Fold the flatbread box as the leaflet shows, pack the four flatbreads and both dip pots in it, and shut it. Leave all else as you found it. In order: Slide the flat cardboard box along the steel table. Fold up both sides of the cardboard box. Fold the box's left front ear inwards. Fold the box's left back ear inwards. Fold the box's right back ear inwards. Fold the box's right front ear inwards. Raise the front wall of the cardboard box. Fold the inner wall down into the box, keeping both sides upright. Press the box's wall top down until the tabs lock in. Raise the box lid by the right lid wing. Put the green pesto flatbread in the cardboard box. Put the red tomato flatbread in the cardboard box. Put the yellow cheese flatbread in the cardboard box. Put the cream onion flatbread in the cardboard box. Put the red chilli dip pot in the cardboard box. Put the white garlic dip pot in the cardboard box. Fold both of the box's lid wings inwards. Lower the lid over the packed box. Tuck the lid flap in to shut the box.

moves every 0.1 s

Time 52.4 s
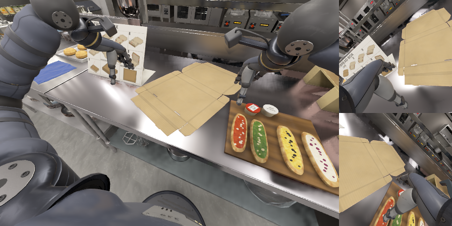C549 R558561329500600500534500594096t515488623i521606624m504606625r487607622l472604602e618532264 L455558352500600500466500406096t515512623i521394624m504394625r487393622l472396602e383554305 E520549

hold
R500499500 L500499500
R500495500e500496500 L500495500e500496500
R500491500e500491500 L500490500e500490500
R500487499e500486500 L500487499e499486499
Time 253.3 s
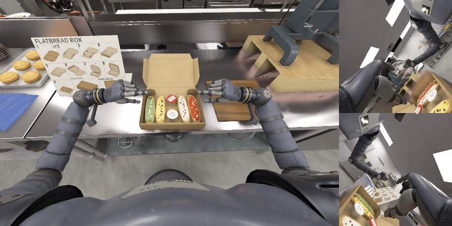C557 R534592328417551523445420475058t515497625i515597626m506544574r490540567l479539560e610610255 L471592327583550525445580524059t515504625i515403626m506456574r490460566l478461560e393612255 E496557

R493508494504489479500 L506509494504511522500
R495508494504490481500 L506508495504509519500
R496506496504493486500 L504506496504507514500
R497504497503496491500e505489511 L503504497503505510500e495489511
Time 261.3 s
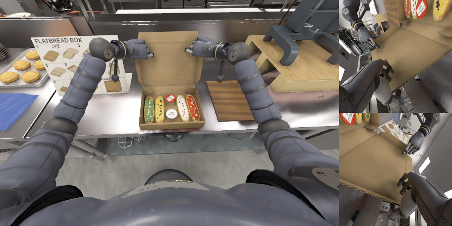C557 R532578394498540591400491502031t516514607i516578608m506544574r490540566l479539560e596599294 L465579390491542590401490495031t517486608i516422608m506456574r490460566l479461560e404593292 E496557

R497500497490508492500 L504497498494487498500
R497500497491504493500t500501499 L505497498495491498500
R496501497492502494500 L505497498495494497500
R495501496492501495500t499502499 L505497497494496495500t498498499
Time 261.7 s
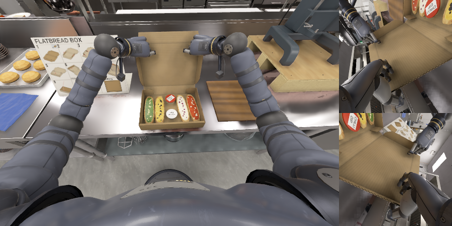C557 R532578393509551586400502509031t516514607i516578608m506544574r490540566l479539560e593594299 L466579389482550585402493483031t517485608i516422608m506456574r490460566l479461560e408593295 E496557

R496500495494499498500 L504497496495499494500
R497499494497497502500 L503497494497502494500t498497498
R498499492500494507500t499502499 L503497492499506491500
R498499489502490511500 L503497489502510487500
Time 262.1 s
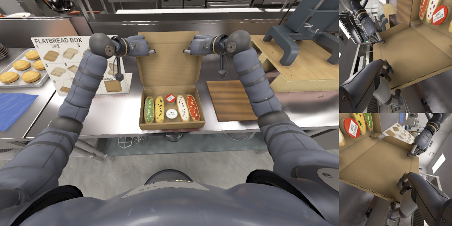C557 R531578390501553585400497503031t515515607i516578608m506544574r490540566l479539560e594594299 L467578387493554584401505488030t515485607i516422608m506456574r490460566l479461560e408594294 E496557

R499498487504487515500 L502497487505513485500
R500497487505485518500t500502499 L501496487507514483500
R501498488505485519500 L501497488508514483500t500498499
R502499490505487518500t501502499 L500498489508513484500t501498499e501519482
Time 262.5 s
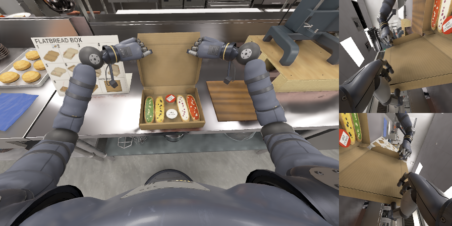C557 R531576385474545586404475484030t514515607i516578608m506544574r490540566l479539560e598600291 L467576383518545588404527507030t514484607i516422608m506456574r490460566l479461560e403600285 E496557

R501499493504490514500 L500498492507510488500
R500500495503492510500t502502499 L501499495505507492500
R499501497502495506500 L502500498502504495500t502499499
hold
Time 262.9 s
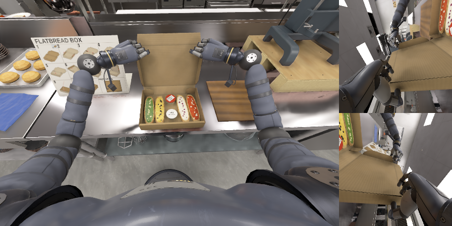C557 R531575383459535584411463472030t514516607i516578608m506544574r490540566l479539560e597604288 L467575380533535588409538519030t515484607i516422608m506456574r490460566l479461560e405605281 E496557

Rt503501500
L503501499500501500500t502499499
hold
hold
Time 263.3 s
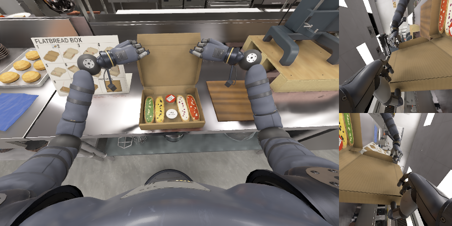C557 R531575383459535584411463472030t515516607i516578608m506544574r490540566l479539560e597604288 L467575380533535588409538519030t515484607i516422608m506456574r490460566l479461560e405605281 E496557

Lt502499499
R497500497500499502500t503495508i499508512 L503499497500502498500t502505508i499493511
R498498493500497505500t504488516i499515518 L504497493501504495500t502512516i499486517
R499496488501494509500t503483516i500516514 L503496488502506492500t501517516i500484514
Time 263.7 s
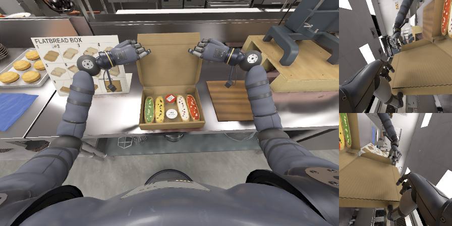C557 R531574381455533583414459469048t516505619i515591623m506544574r490540566l479539560e596605287 L468574378538532587412542523047t514495619i514409623m506456574r490460566l479461560e405606281 E496557

R500494483502492513500t503490509 L502494482504507488500t504510510
R501492479503491516500t504498503i500503501 L501492478505508486500t506502503
R502493477504491516500t505503501 L499492477505509485500t507497501
R502494477503492516500t505506501 L499494477505508485500t506494501
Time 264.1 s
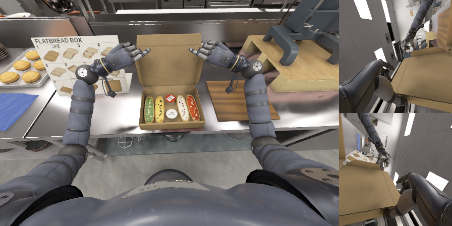C557 R531570372440518578429444457062t517493624i515597626m506544574r490540566l479539560e592612282 L468570369552517584425556535061t516507624i515404625m506456574r490460566l479461560e409613275 E496557

R503496479502494515500t503507501 L499497478504506486500t504492501
R504499480502496514500t502508501 L499499479503504487500t503491501
R503501479502498514500t501509501 L500501479503503487500
R503503478503499514500 L500503478504502486500t502492501
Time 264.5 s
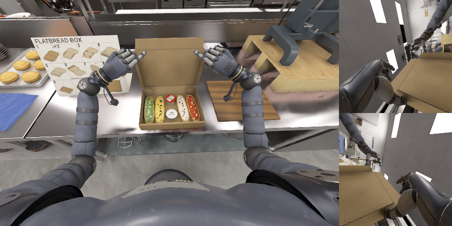C557 R533570363435503576442433453061t516494624i515597626m506544574r490540566l479539560e586620273 L467570360558503582438567541059t515504624i515404625m506456574r490460566l479461560e416621266 E496557

R504504477503499515500t502509502 L499504477504501486500t503492501
R504505477502499515500 L499505477504501486500e521516473
R504506478502500515500t503509502 L499505477504500485500e516513472
R504506479502500515500e479513473 L499506478503500486500e514511472
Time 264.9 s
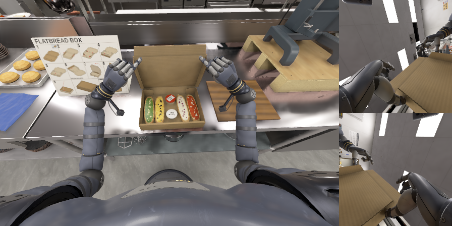C557 R535571353436488576457424451058t513498625i515597626m506544574r490540566l479539560e576627262 L466571350556487582453576545057t513502624i515404625m506456574r490460566l479461560e424628254 E496557

R503506480502500514500t505507501e487509473 L499506480503500487500t506494502e513509474
R503506482501501512500e489507476 L500506482503500488500e513507478
R503505485501501510500e485507480 L501505485502500490500
R502504488501500509500t506505501e484505485 L500504488502500492500
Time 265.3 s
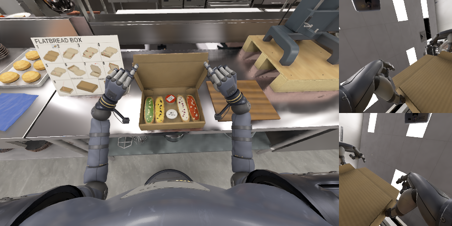C557 R537573347439478576467420451057t513498625i515597626m506544574r490540566l479539560e571630252 L465573343552477582463580546055t513501625i515404625m506456574r490460566l479461560e429631244 E496557

R501503491501500507500 L500503492501500494500t507496501
R500502495t507505501 L501502495501500496500t507497501
Rt507504501 Lt507498500
R500501499500499502500t508504501 Lt507499500
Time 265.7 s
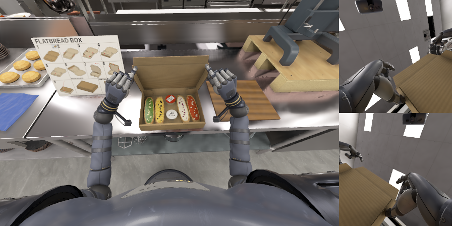C557 R537574345441474576471418450057t513498625i515597626m506544574r490540566l479539560e568631249 L465574341550473582466582547055t513501625i515404625m506456574r490460566l479461560e433632241 E496557

hold
Rt508503501
R501500499499498503500 L499501499499502497500t508499501
R503501498496496506500t509503501 L497501498497505494500t508500501
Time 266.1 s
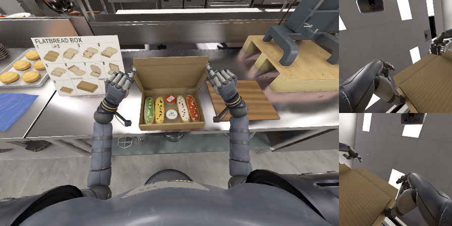C557 R537574344440474576474417451057t514498625i515597626m506544574r490540566l479539560e568631249 L465574341551473582469583547056t513501625i515404625m506456574r490460566l479461560e433632241 E496557

R506503496492493510500 L495502496493508489500
R509504494489489515500 L493504493490511484500
R510506493486487517500t509502500 L491506492488513482500
R510507493485487516500 L492507492487513483500t508501500
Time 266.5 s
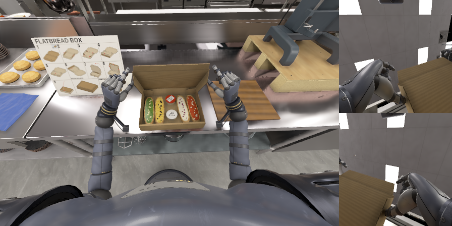C557 R541575342433475570497407465057t514499625i515597626m506544574r490540566l479539560e567632245 L461575337558474577495593535056t513501625i515404625m506456574r490460566l479461560e435632237 E496557

R507507493487489512500t509501500e506500486 L494508493488511488500e494500487
R503507493490491504500t509501500 L498507493490509495500
R500506494491490495500e521496495 L502506495491510504500t508503500
R497505495492486487500t509500500e531492505 L505505496492514513500e461492505
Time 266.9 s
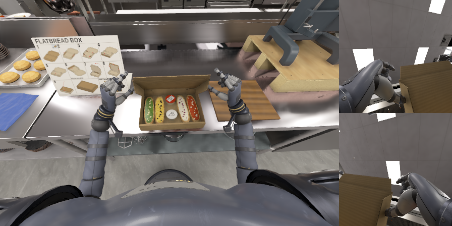C557 R542578339423487562500402480057t515499624i515597626m506544574r490540566l479539560e574630241 L461578335569486571499598521056t513501625i515404625m506456574r490460566l479461560e427631233 E496557

R494504496493483481500t509499500 L506505498492518519500t509503499e449485515
R493505497494481477500 L509505499492520522500e441477524
R492506497495481478500 L509506498492519523500t508502499
R493507496496482481500 L509507497494517520500
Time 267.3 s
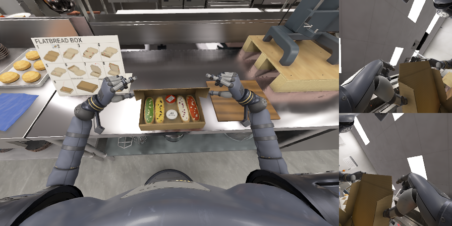C557 R538582336410520539471406484060t519495624i515597626m506544574r490540566l479539560e596621250 L465582332585520549470595513060t517505624i515404625m506456574r490460566l479461560e403622241 E496557

R493509494497484482500 L508509495496516518500t505500501
R493510493499486482500t503503501 L508510494497514518500
R492511492501488482500 L509511493499512519500t502498501
R492512491503488482500t500506502 L510513492501512519500t501496501
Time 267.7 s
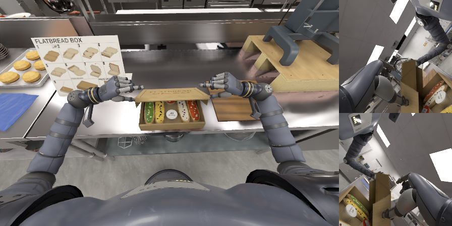C557 R536588332414547522449417477063t520492624i515597626m506544574r490540566l479539560e607612259 L468587329583546531447583518063t519508624i515404625m506456574r490460566l479461560e390611251 E496557

R492513490504489482500t499507502e515481517 L509514492502512519500t500494501
R493514491505490483500t498509502 L508515492502511518500t499493501
R493513491505490484500t497510502 L508514492503509517500t498493501
R493512492505491486500t497510501 L507512492504508515500t498492501e494486515
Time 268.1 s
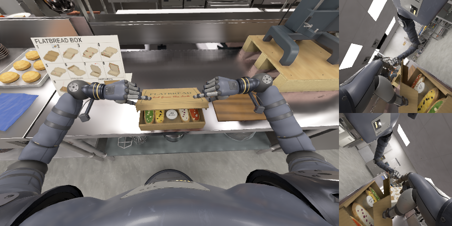C557 R533594328428568514433436463062t519493624i515597626m506544574r490540566l479539560e613604266 L471594325571567522429564530062t518507624i515404625m506456574r490460566l479461560e385604259 E496557

R495509493504493490500t496510501 L506509494503507511500t498492501e496489512
R496506495503495494500t496510501 L504507496502505507500t498491501
R496504497502497497500t497511501 L503504497501503504500t498491502
Lt498490502
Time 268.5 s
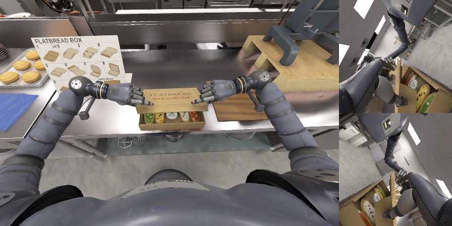C557 R533597326435574513429445457061t517494624i515597626m506544574r490540566l479539560e614601269 L472597323564574521424556535061t516506624i515404625m506456574r490460566l479461560e384600263 E496557

R498500499500499501500t496512502 Lt498490502
Lt498489502
Rt497513502 Lt498489502
R500500500501498502500 L500501500501502499500t498488501
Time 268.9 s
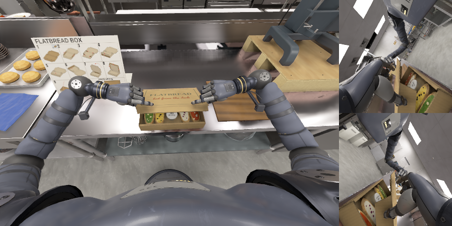C557 R533597326435575513428446457060t516495624i515597626m506544574r490540566l479539560e614601269 L471597323563575520424555535060t515506624i515404625m506456574r490460566l479461560e384600263 E496557

R506501500502497501500t497513501 L495502500502504500500
R509501499502496501500t497513501 L492501499502504499500t499489501
R508501497500497503500 L492501496501503497500t500492501
R507499493498499506500t500504500 L494500493499501494500t501496501
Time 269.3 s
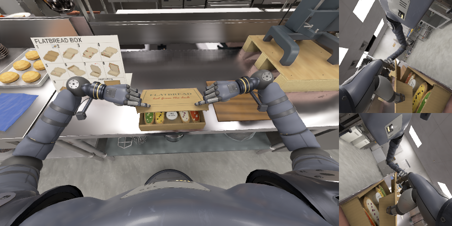C557 R537598325433573512431444454049t512506625i515597626m506544574r490540566l479539560e615600267 L468598321566573519427556539050t513495625i515404625m506456574r490460566l479461560e383600261 E496557

R505497488495502509500t501500500 L496498488496499491500t501499500
R502496488494502509500t501495500 L500496488495498491500t501503500
R496498493497501505500t502491500 L505498493497499495500t501507499
R490500498t502492499 L510500499t501507499
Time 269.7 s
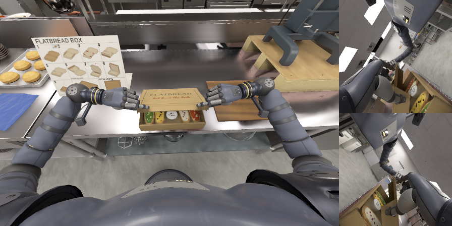C557 R536596321427567509436436459056t514499625i515597626m506544574r490540566l479539560e615603262 L469597318572567517432565535056t514501625i515404625m506456574r490460566l479461560e383602256 E496557

R487501500t502495499 L514500501t502505499
R486501500500499499500t500499500 L514500501501501501500t500501500
R487502499501499499500 L513501501t499496501
R489502499502498499500t498507501 L511502500501502501500t498494501
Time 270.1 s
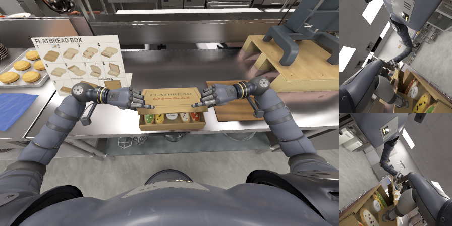C557 R531597321428569510434438458068t517487623i515597626m506544574r490540566l479539560e614604264 L474597318571568517431563535066t518511623i515404625m506456574r490460566l479461560e385603259 E496557

R492502500502497499500t497511502 L509502500502502502500t497490502
R493502501503497498500t496513502 L507502501503503503500t496488502
R494503501505497496500t496514502e500496509 L506503502505504505500t495487502
R494504502507497493500t496515502 L506503503506504507500t495486502
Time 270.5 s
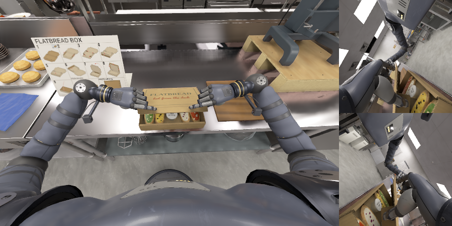C557 R530598321433573512431445452064t517491623i515597626m506544574r490540566l479539560e614602267 L476598319566573519427555541064t517509623i515404625m506456574r490460566l479461560e386602262 E496557

R494504503508497491500t496515502 L506503504507503509500t495485502
R493504503508497490500t495514502 L507504504507502511500t495485502
R493505504508498490500t495515502 L507505505507501511500t494484502
R493506505508499489500t493516502i501499500 L507506505507500512500t493483502
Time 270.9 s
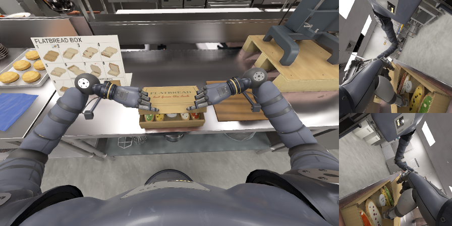C557 R529600323445581519425462446063t519492624i514598625m506544574r490540566l479539560e614599271 L476600321553581525420538546064t518508623i514402625m506456574r490460566l479461560e386599267 E496557

R492506504508500488500 L507506505507500513500t492482502
R492506504507502487500t492518501 L507505505506498513500t492481502
R491506505507505487500t491520501i501499500 L509505505505495514500t491480502e502489516
R491506505506507487500t490521501i501499500 L509505506505493514500t491479502
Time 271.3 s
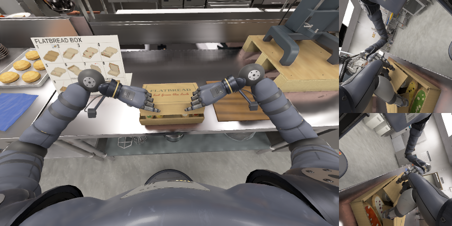C557 R528603326463588530416482448061t519494624i516597625m506544574r490540566l479539560e614596276 L476604324534588534411518543063t519508623i515403625m506456574r490460566l479461560e385595272 E496557

R491505504505509487500t489520501 L509504506504492513500t490478502
R492503503504507490500 L508503504503493509500t489477502
R494501502502503496500t488519501 L506500502t488476502
R498498500500499502500t487519501 L502498500499501499500t488475502i499501501
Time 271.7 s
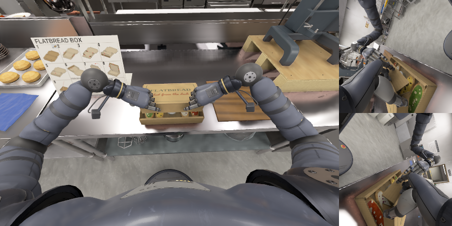C557 R529605328474590534411491455060t518496624i516598625m506544574r490540566l479539560e615594278 L476605326523590537407509536063t516507623i515402625m506456574r490460566l479461560e386592275 E496557

R502496499497496507500t487519501i499498501 L498495499497504493500t489475502
R507494499495496510500t488519501i499497501 L494494498497504490500t491475501i500503501
R511494500496497510500t491519501 L490494499497503490500t496484501i500503501
R513494501496498508500t495516501i500495501 L487494500497501491500t503491501i500510502m500500499r500500499l500500499
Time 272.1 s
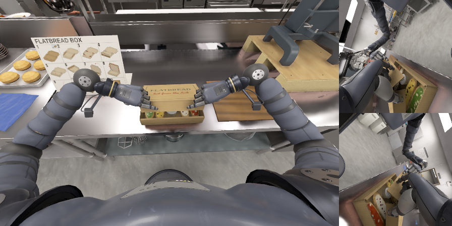C557 R532602328459587527415475453052t507504625i515599625m506544574r490540566l479539560e616595274 L472602325538587531411525538052t508496625i515401625m506456574r490460566l479461560e383593271 E496557

R513495501496500507500t499511501 L487495500497500493500t507490501i501517502m500500497r500500497l500500497
R510497501497500505500t502507501 L489497500498500495500t506489501i501518502l501500497
R505498501499500502500t503503501 L494499500t504494501i501510501m500500497r500500497
Rt504499500 Lt502500500i500501500m500500497r500500497l501500498
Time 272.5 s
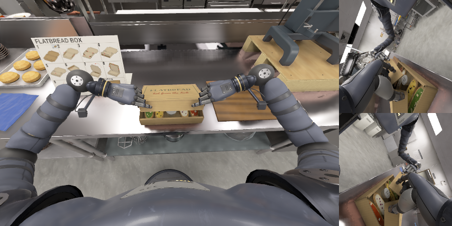C557 R535601328454585524417468454044t509510626i515595626m506544574r490540566l479539560e618595271 L469601325544585529413532538044t514492626i516411627m506456571r490460563l479461557e381594267 E496557

Rt505496500i500501500 Lm500500497r500500497l500500498
Rt505493499 Lt500503499i500500499m500500497r500500497l500500498
Rt504490499i500502500 Lt500505499i499499499m500500497r500499498l500499498
Rt502491499 Lt500510499i499494499m500500506r500500502l500500502
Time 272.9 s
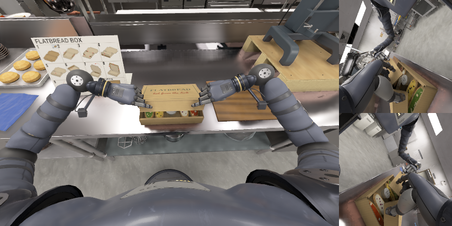C557 R536601328454586524417468454054t514501625i515597626m506544574r490540566l479539560e618595271 L469601325544585529413531538049t515496625i515408626m506456567r490460560l479460554e381594267 E496557

R500501501 Li499493499m500500506
Ri500500499 Lm500500506l500500502
Lr500500502l500500502
Li500501500r500500502
